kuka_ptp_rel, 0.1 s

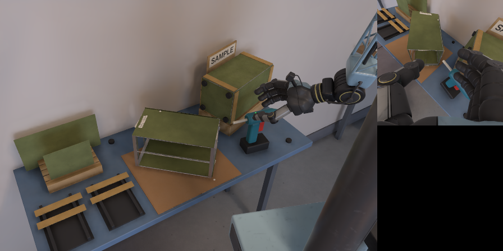R joints 34 29 9 134 85 52 -78, 605 -4 289, 47 69 -54, 87 -48 14, 68, tips 0 -47 176, 30 44 178, 0 45 178, -30 45 178. Torso joints 571. Base. Camera -243 426 986, 74 -16 -65, -19 -98 3

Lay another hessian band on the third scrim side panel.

PTP_REL {A1 0.76, A2 2.98, A3 -0.54, A4 0.85, A5 4.56, A6 1.68, A7 -4.28}
GRIP(68.9)
